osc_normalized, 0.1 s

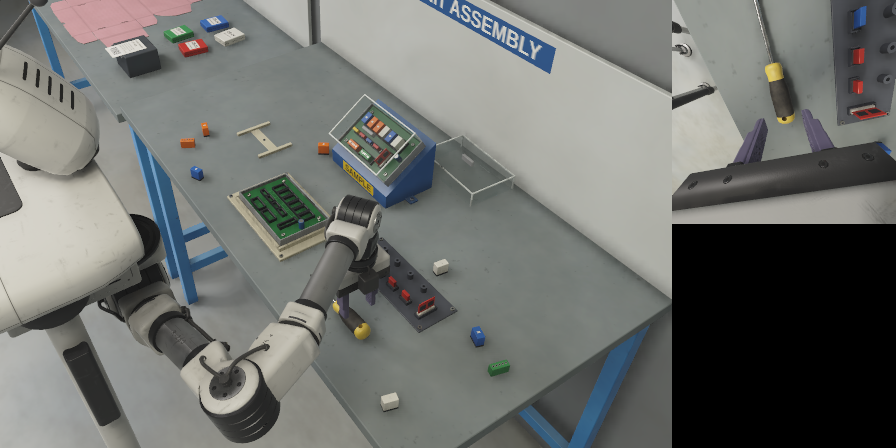R 589 -184 78, 0 0 -100, 100 -2 0, 49. Base. Camera 111 -853 1044, 40 62 -68, 83 -55 -1

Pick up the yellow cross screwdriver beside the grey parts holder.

[0.000, 0.002, -0.002, 0.000, 0.000, 0.000, 0.11, 0.000, 0.000, 0.000]
